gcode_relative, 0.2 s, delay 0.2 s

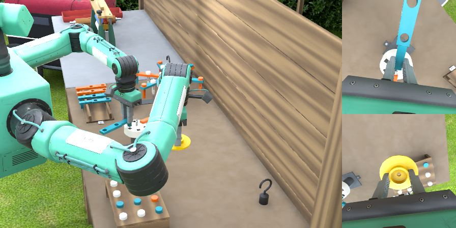R 439 -394 258, 1 0 -100, -50 -87 -1, 42. L 464 -57 159, 0 -1 -100, -18 98 -1, 17. Base. Camera -304 -1392 1038, 51 71 -49, 81 -58 1

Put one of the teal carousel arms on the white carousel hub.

T1 G91 G1 X0.0 Y0.0 Z0.0 A0.0 B0.0 C0.0 S32.5
T2 G91 G1 X-1.3 Y0.2 Z-12.4 A0.0 B0.0 C0.0 S0.0
